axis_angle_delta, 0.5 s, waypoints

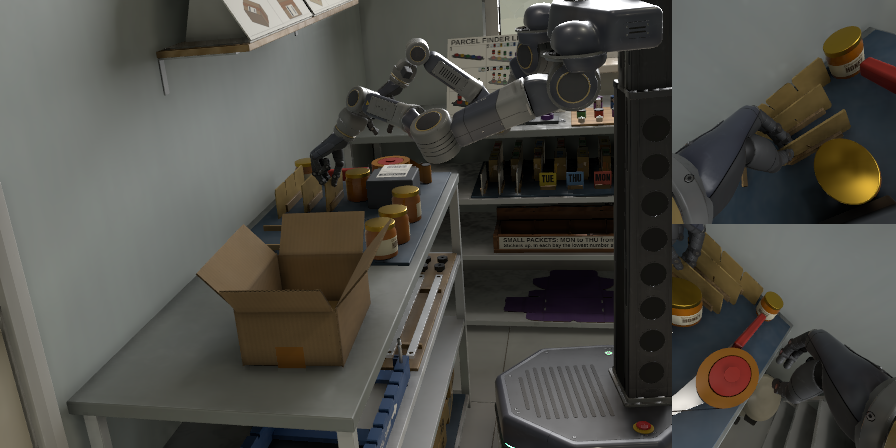R 508 -376 141, 0 0 -100, 100 -4 0, 23, tips 15 28 124, 24 65 125, 7 66 125, -10 40 66, -22 39 60. L 642 -110 77, 0 0 -100, -98 18 0, 0, tips 15 -38 124, 23 -51 126, 7 -51 125, -10 -42 56, -22 -42 51. Base. Camera 390 1889 668, 12 -94 -33, -99 -8 -11

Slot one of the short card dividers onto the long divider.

right position: 0.0 -0.1 0.0; rotation: -0.10 -0.29 -0.95 0.2; gripper: 2.4; thumb: 0.0 0.1 0.0; middle: 0.0 0.0 0.0; ring: 0.0 0.0 0.0; little: 0.0 0.0 0.0
left position: -0.1 0.0 2.8; rotation: 0.54 0.84 0.01 0.1; thumb: 0.2 -2.0 -0.8; index: -0.2 1.0 -0.5; middle: -0.2 1.0 -0.6; ring: -0.1 -0.2 -0.1; little: 0.0 0.0 0.0
base: 0.0 0.0 0.0
